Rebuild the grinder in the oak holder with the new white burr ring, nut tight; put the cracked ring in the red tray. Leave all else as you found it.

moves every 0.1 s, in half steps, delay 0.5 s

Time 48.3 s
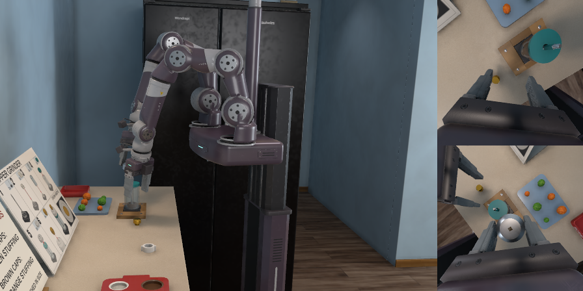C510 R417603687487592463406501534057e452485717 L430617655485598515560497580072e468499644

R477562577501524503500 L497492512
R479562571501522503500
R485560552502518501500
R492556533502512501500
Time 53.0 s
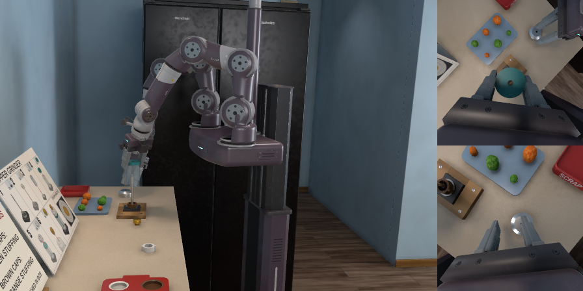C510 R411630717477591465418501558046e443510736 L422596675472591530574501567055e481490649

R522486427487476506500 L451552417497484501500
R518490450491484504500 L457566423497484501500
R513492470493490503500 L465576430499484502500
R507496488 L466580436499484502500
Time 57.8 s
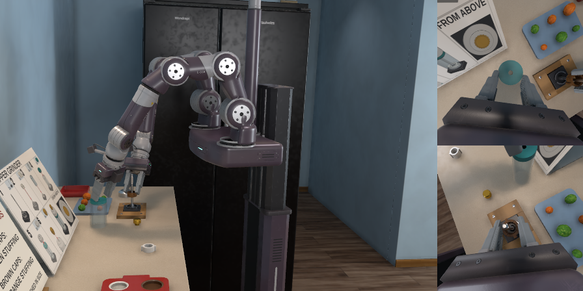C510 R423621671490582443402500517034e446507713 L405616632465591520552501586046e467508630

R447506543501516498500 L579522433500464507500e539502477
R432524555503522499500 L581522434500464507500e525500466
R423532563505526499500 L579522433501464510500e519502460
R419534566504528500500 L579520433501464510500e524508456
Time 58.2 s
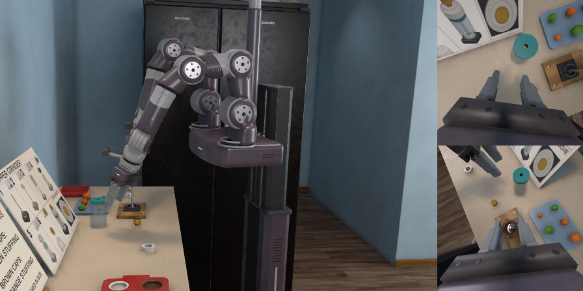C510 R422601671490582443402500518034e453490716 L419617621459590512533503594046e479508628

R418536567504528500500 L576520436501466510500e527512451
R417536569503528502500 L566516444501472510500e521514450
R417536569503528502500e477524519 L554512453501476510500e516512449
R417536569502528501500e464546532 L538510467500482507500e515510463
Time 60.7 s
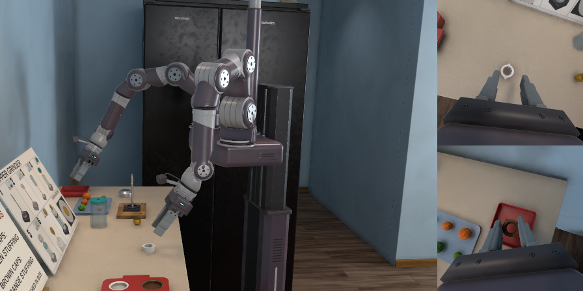C510 R352627725454582465440500580034e418523741 L457628588444582486476500597046e496513606

R503514502 L490516497
R502506501 L498506499
R503500499
hold
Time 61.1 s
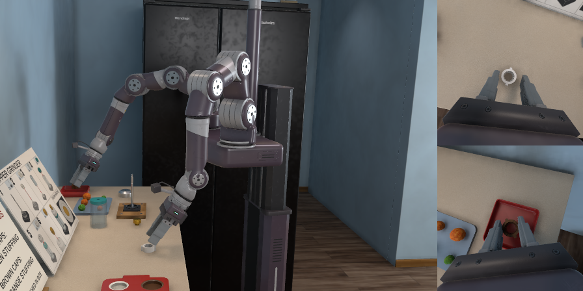C510 R352634725454582465440500580034e417528741 L453635586444582486476499597046e491520601

hold
R502498501500500500512 L502500501500500500477
hold
hold
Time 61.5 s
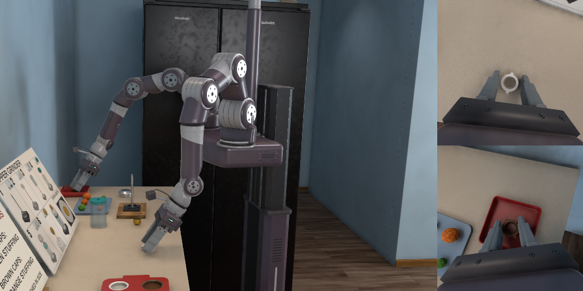C510 R352638725454582465440500580034e416531742 L450639585444582486476500597046e488524600

hold
R502496501 L502496501
R502488501 L502488501
R504474500e511482497 L500476500
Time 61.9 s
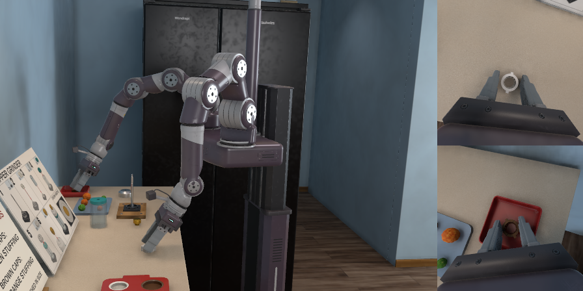C510 R352638725454582465440500580046e416531741 L450639585444582486476500597035e488524600

R508454502 L498458508498504499500
R516442505500500500526 L498446520499510497500
R535450504502498497500 L493452535500518493500
R556466503503494495500 L486466550499524490500
R581486502507490492500 L483470564497530489500
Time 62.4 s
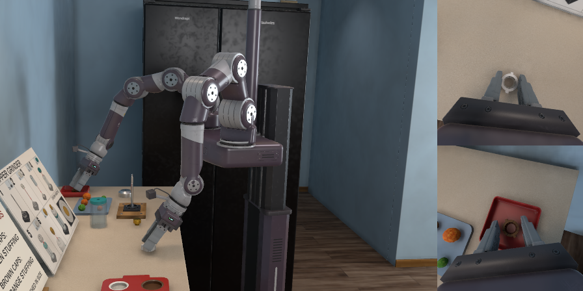C510 R352636725454582465441500580046e416531742 L450638585444582486476500597034e488523600

R604502501508488491500 L479468574497536489500
R617508500508488491500 L479468578499540490500
R621508500508486491500 L479468578501540491500
R621508500507486488500 L480468577501540491500
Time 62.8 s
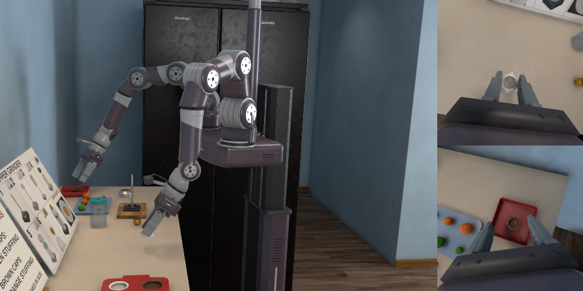C510 R359626726455583466439500579072e421518742 L448628592447584491487502599034e487511606

R619508499507486488500 L479468578502540492500
R605508500506488490500 L479468578503540495500
R588506501505490491500 L479466578503540495500
R563504500504492493500 L479466578504540498500
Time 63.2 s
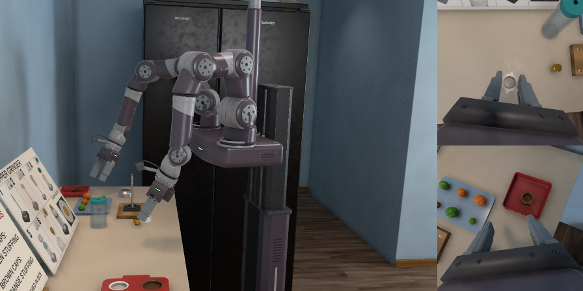C510 R381626727463587468433499574072e430512742 L443621608453588503514504599034e482503615

R540504499503494495500 L479468578505540499500
R522502499 L479466578507540500500
L479466578507540500500
L477466577508540502500
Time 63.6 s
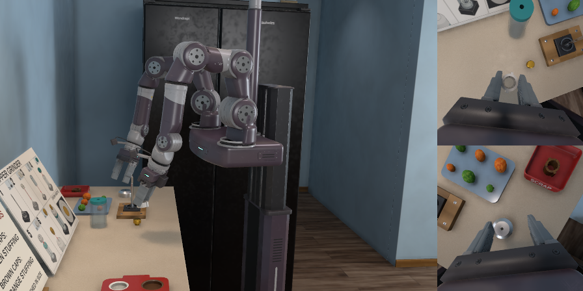C510 R401628727471591469427500569072e437509742 L439616622460590515538502592034e478497621

L479466578510540503500
L479468578510540503500
L479470578510540506500
L479476578512538507500
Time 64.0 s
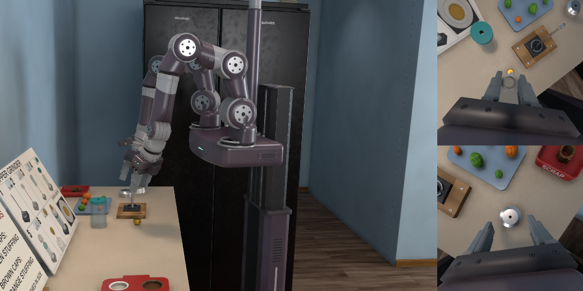C510 R408628728474592470425500566072e441508742 L434608639467590528563499578034e473491628

L479482578512538507500
L481488570511532509500
L484490558509526508500
L491494539508518507500
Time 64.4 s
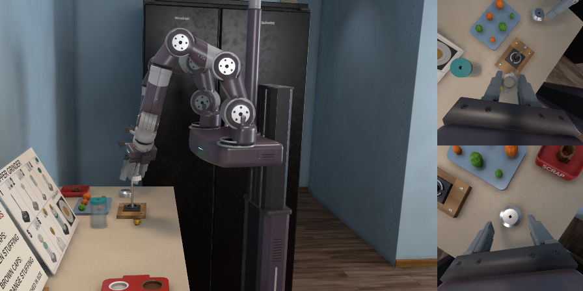C510 R408629728474592470425501566072e440508742 L428602655476588541583497556034e469487634

L494496522505512503500
L498498511
L501498503502502501500
hold
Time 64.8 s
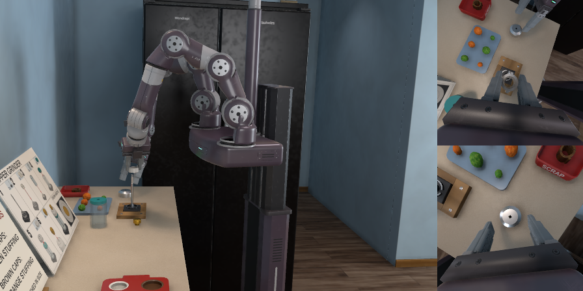C510 R408629728474592470425501566072e441508742 L424599671482584552594499534034e465488641

hold
hold
hold
hold
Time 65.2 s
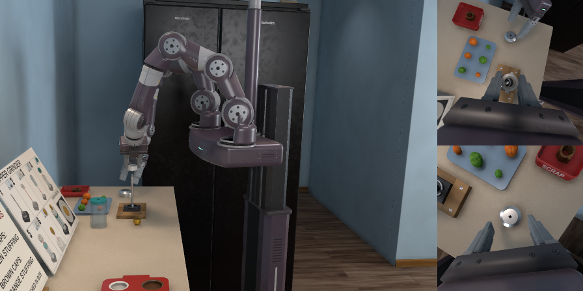C510 R408629728474592470425501566072e440508742 L422598676485582556597500526034e463490643

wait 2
L502508497
L502522497
R502498497 L501542498
L503560499
L503580499
L503594499499500502500
L504594498
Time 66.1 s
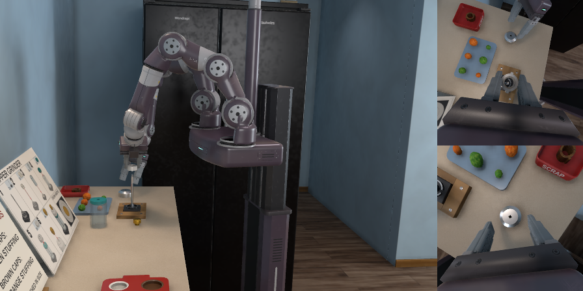C510 R408629728474592470425501566072e440508742 L422599676485582556597500526034e463490643

L502584497
L502564497
L503544499
L503530499
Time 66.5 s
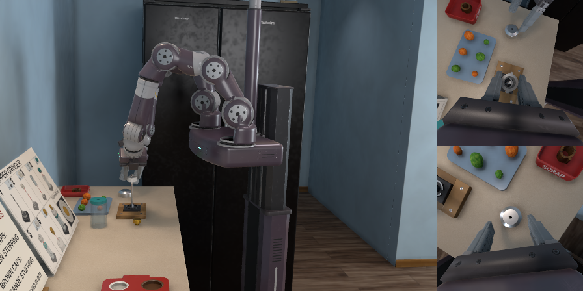C510 R408628727474592470425501566072e441508742 L422614676485582556597500526034e454505643

L503522499
hold
hold
hold
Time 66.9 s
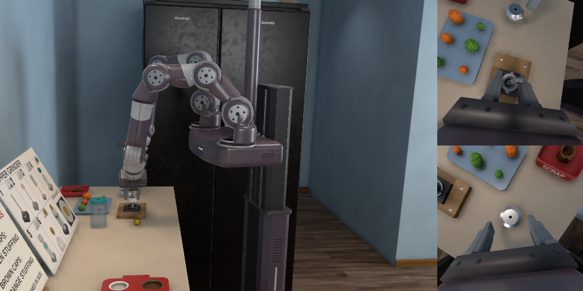C510 R408629727474592470425501566072e441508742 L422630675485582556597500526034e450516643

L504502498500500500511
hold
hold
hold
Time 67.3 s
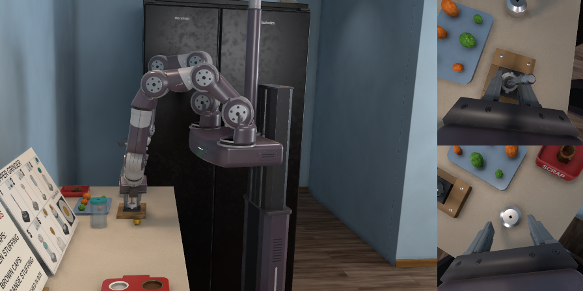C510 R408628727474592470425501566072e441508742 L422634675485582555597500526034e449521643

L502494497
L505484491
L507470481
L510452468
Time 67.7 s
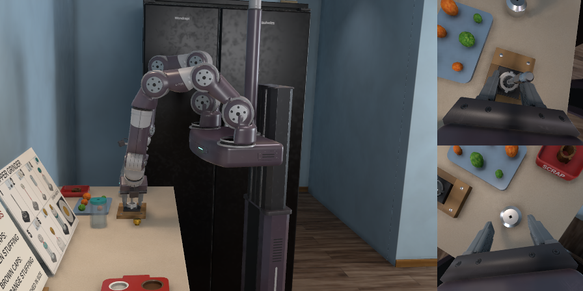C510 R408628727474592470425501566072e440508742 L422635675485582555597500526046e449521643

R503498499 L506446459498496499526
L499450455496488495500
L489456452492480493500
L480462448491474492500
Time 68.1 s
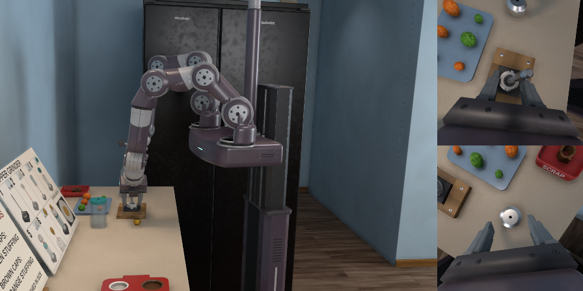C510 R408629727474592470425501566072e441508742 L422633674485582555597500526045e449520642

L472468446491468492500
L470470445489464491500
L468472441488464493500
L467476438490462494500
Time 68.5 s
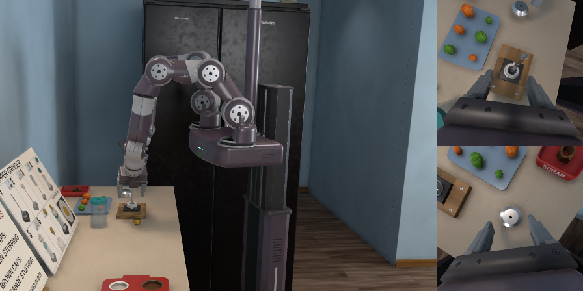C510 R408629727474592470425501566072e440508742 L422623665483583553595499532071e453510637

L468484437491462495500
L466488436492462498500
L469492439493466500500
L473494447493470500500
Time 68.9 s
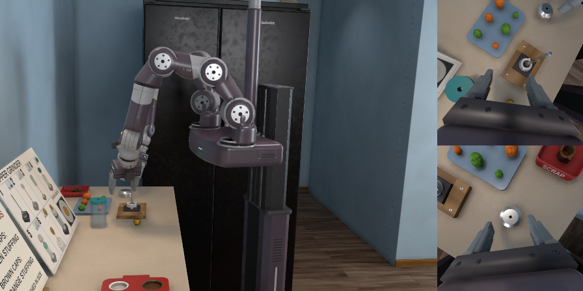C510 R408629727474592470425501566072e440508742 L416616654477588542584497554071e455502633

L480496460496476500500
L488498474497484501500
L494498487497492501500
hold
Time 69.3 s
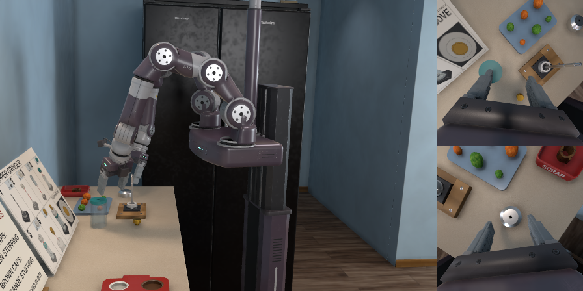C510 R408629727474592470425501566072e441508742 L409613640470591529566498575071e456498630

hold
hold
hold
L500506500
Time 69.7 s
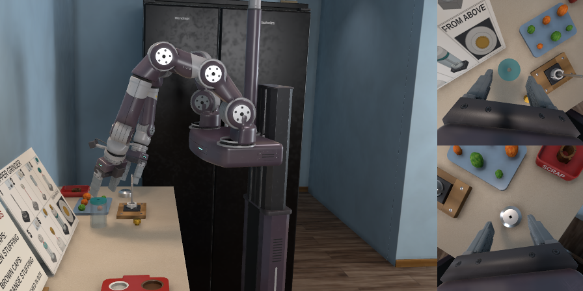C510 R408628727474592470425501566072e441508742 L405612632466592522554500584071e456498627

L496514502
L491526507
L488536509
L488542509
L488538509
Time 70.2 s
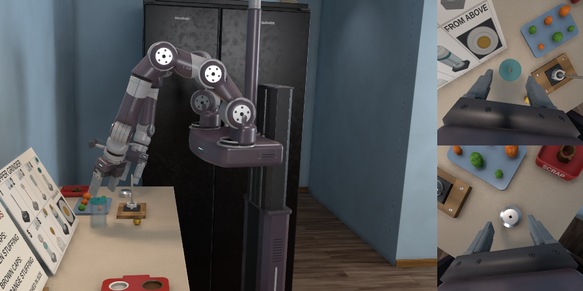C510 R408628727474592470425501566072e441508742 L405612632466592521554500584071e456498628

L491528507
L495518504
hold
L500500500
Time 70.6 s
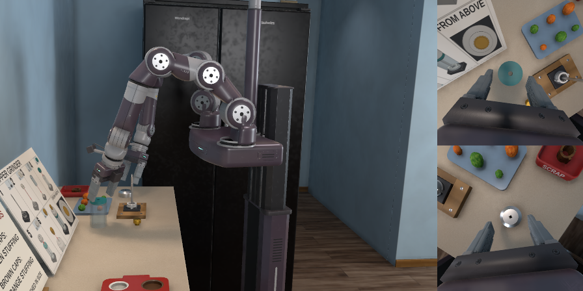C510 R408628727474592470425501566072e441508742 L403618634466592521554500584071e453503628

hold
hold
L503498499500500500471
hold
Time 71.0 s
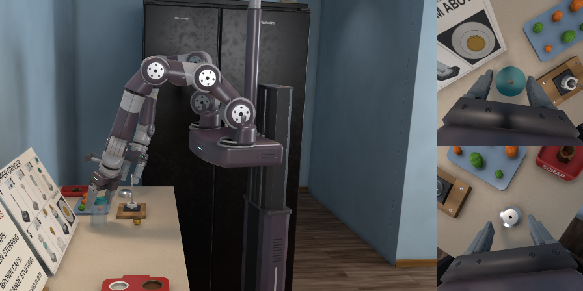C510 R408629727474592470425501566072e441508742 L400625635466592521554500584071e450510629

hold
hold
L503496499
L503488499
L502476501
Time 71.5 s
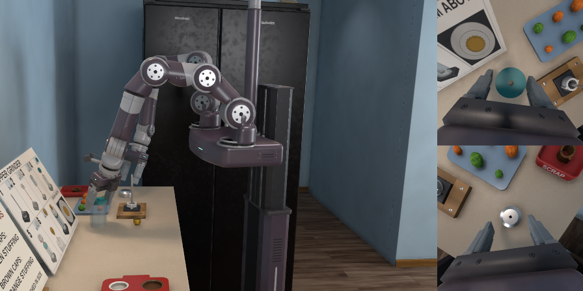C510 R408629727474592470425501566072e441508742 L400625635466592521554500584070e450510629

L506458506500502500500
L512440514500504500500
L523426535500508500500
L534424555500510500500
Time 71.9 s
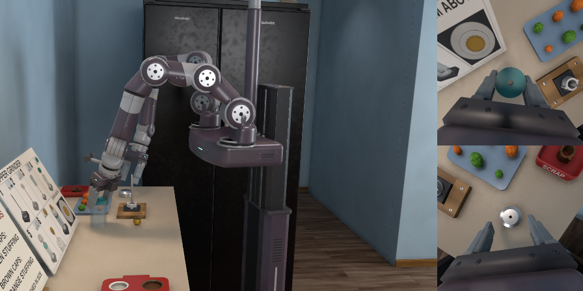C510 R408629727474592470425501566072e441508742 L400625635466592521554500584055e450510629

L542422567501514498500
L544424571501514498500
L542424570501514498500
L542424570503516499500
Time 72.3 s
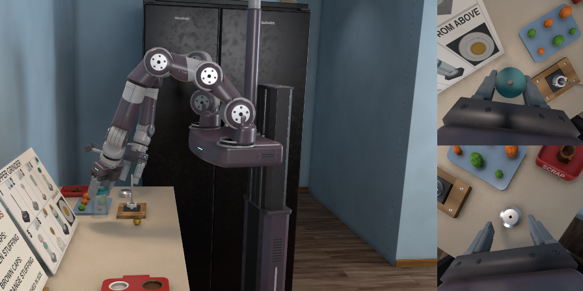C510 R408629727474592470425501566072e441508742 L401615637466592522555501583055e453502630

L542424570503516499500
L542428567500514500500
L539444563500512500500
L535464558502510501500
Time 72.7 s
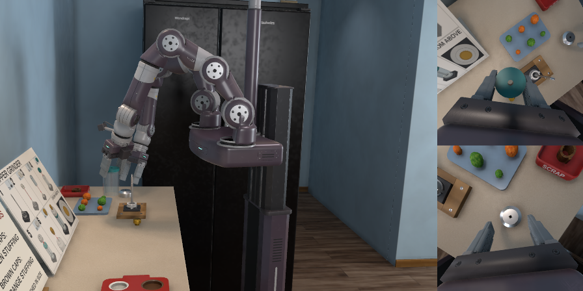C510 R408629727474592470425501566072e441508742 L409599651469592524562501578055e461488638

L527494544503508499500
L519522527501506498500
L509552512
L505572503
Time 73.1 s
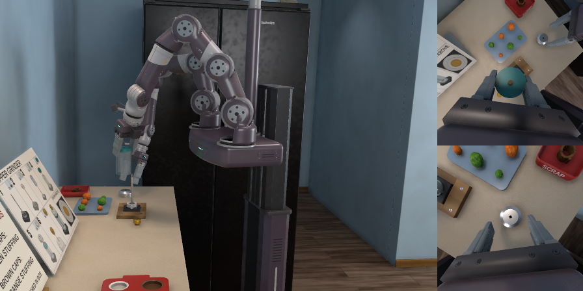C510 R408629727474592470425501566072e440508742 L417583666471592527570501571055e474476645

L504582498
L504582498
L505570496e471556506
L505554496
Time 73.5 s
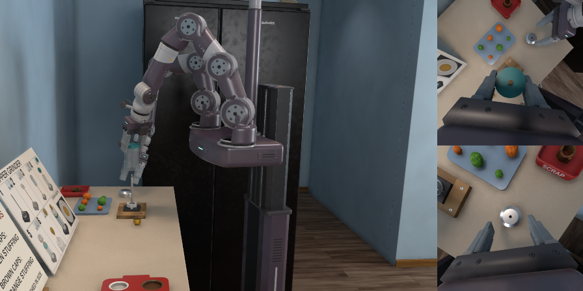C510 R408629727474592470425501566072e440508742 L422585674473592529574500568055e477474650

L504538498
L503524499
L503512499
hold
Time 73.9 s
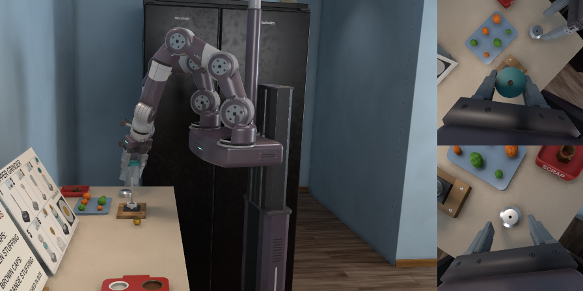C510 R408629727474592470425501566072e441508742 L422602675473592530574500567055e468485651

hold
hold
R499504497 L504502498
R499514495 L504510498
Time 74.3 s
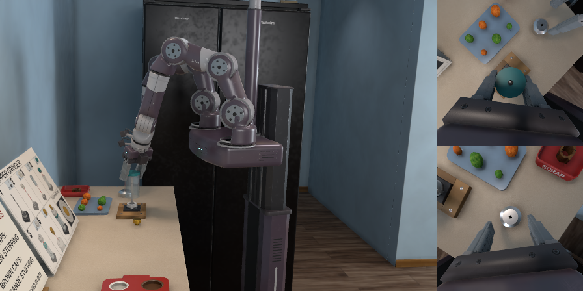C510 R408629727474592470425501566072e441508742 L422610674473592529574500568055e465493652

R494526490 L501514498
R491536488 L503516499
R491540488 L503518499
R494536487 L503520499
R494528490 L503520499
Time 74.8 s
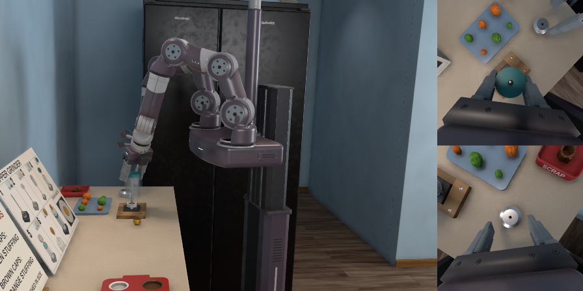C510 R408629727474592470425501566072e440509742 L422611674473592529574500568055e465494652

R497518493 L503520499
R500506496 L504520498
L504516498
hold
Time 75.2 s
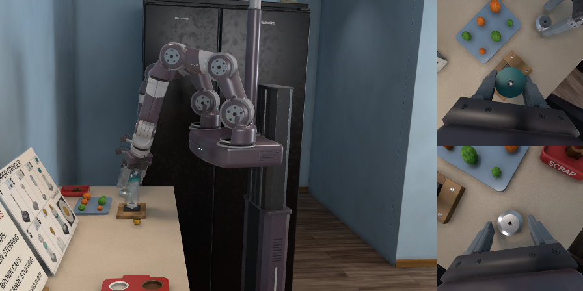C510 R406638725475592470425501566072e437516740 L422615674473592529574500568055e464498652

hold
hold
R501498498500500500472 L503502499500500500517
hold
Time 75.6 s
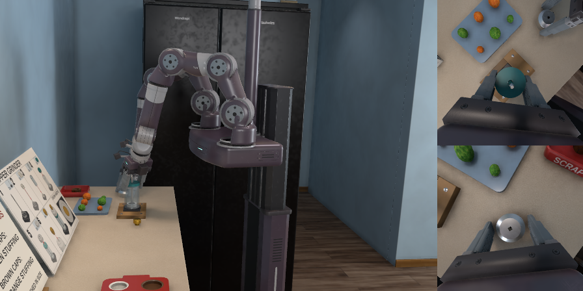C510 R405641723474592470425501566072e436520739 L422620674473592529574500568055e463502653

R503498499
hold
R503494499 L505494496
R503484499 L508486495
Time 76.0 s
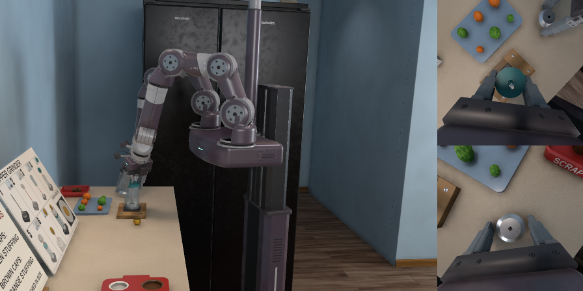C510 R405641723474592470425501566071e436520739 L422620674473592530574500568055e463503652

R503468495 L511470490
R506450490500498500500 L516454481
R507450488 L516456481
R505472491500498500500 L511478490
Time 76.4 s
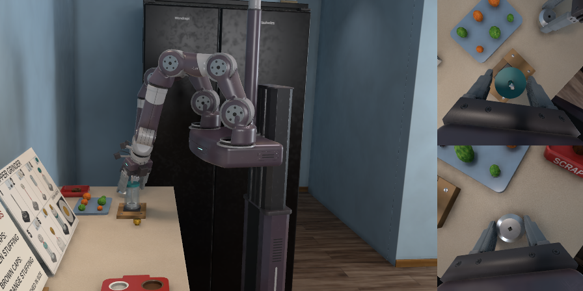C510 R405641723474592470425501566057e436520739 L422620674473592530574500568072e463503653

R502492497
hold
hold
L503498499
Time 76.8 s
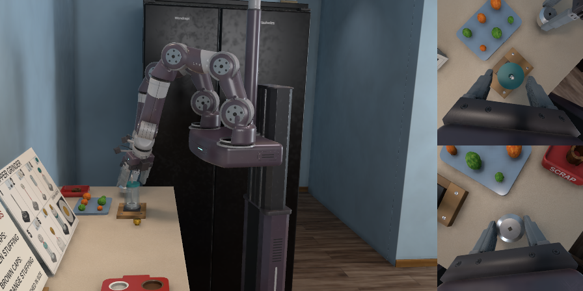C510 R405634722474592470425500566057e438515738 L424613672472591530574500568072e465498651

hold
R507490492500498500500 L506496494500498500468
R513466466500490500500 L511492478497494493500
R520442440502482501500 L516492458494490490500
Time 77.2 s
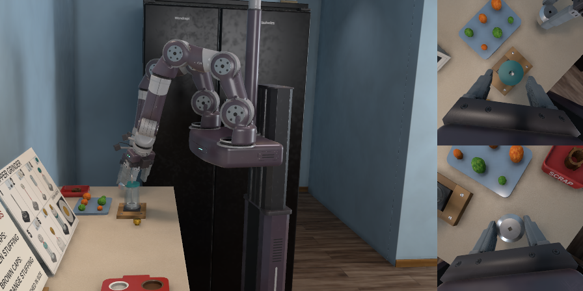C510 R405632722475592470424501565057e438512738 L424612671473592529574500568072e466495650

R527432423502478501500 L520504442492484486500
R530430418501478498500 L521520433488480481500
R529430417498476499500 L519534432486478477500
R528432419498476499500 L518542434485476479500
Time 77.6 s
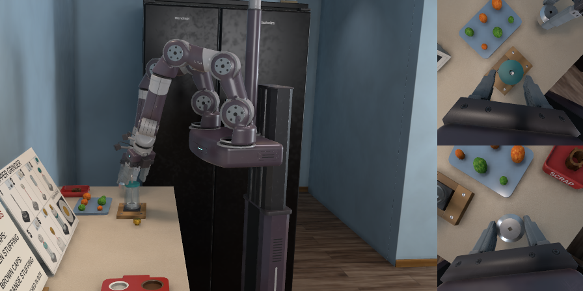C510 R406629719476592469422501563057e439509736 L425611670474592528572499569040e466494649

R528432419498476499500 L519548437482474480500e461534484
R529434417498476499500 L518550443482474483500e470542487
R530440418497476501500 L515546451485478486500
R530452418497476501500 L514538462487482490500
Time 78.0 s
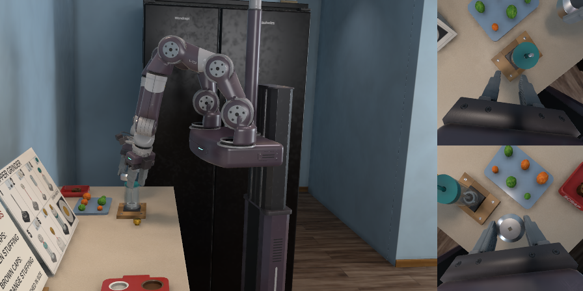C510 R411616705480593468415499552057e444499728 L428614658482596520564496577040e462492646

R526476425498478499500 L511526474491488492500e475524495
R521498438498482499500 L506514485494494494500
R517508456497488501500 L502504492495496497500
R513508475497492501500
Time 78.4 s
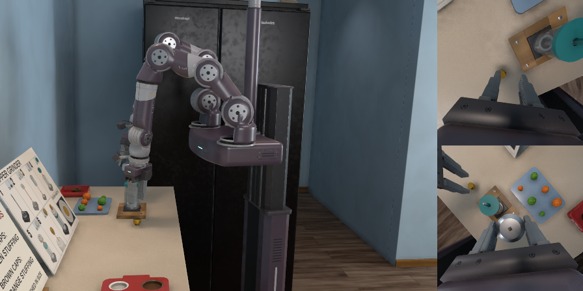C510 R417603687486592465407500536057e449486719 L432624646494600507548497588040e454499642

R506504490 L504500500497500501500
hold
R502498501 L502498501
hold
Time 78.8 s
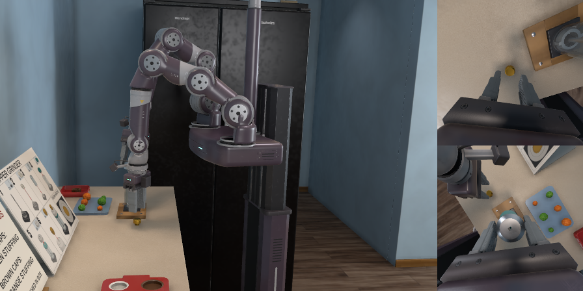C510 R422599672491592462402500522057e452483710 L433629640500600501541499591040e447504640

hold
R503506499 L502504501
R503516499 L502514501
R502528501 L502526501
